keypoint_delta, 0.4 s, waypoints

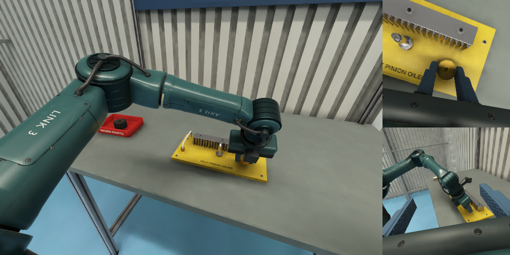R 325 87 155, -81 7 58, 57 -10 82, 110. L 162 341 381, 9 90 42, 98 0 -21, 30. Base. Camera 381, 0 52 86, 100 0 0

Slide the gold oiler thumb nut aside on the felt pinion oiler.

R500500500 L503509496517499497485499504 B500500500
